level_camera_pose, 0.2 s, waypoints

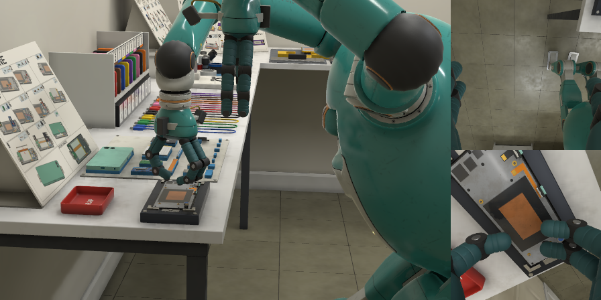R -87 438 1372, 1 100 0, 82 -1 -58, 27, tips 0 -23 130, 12 22 131, -12 21 130. L 24 213 1088, 0 100 0, 9 0 100, 126, tips 0 75 145, 12 -74 147, -12 -74 147. Base. Camera 1251, 1 26 96, 100 -2 0
R478609593501600500582499442027t500500500i500500500m500500500 L506553522500600500509500600126t500500500i500500500m500500500 B500500500

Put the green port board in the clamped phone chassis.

R475609603501600500572499430027t500501500i500499500
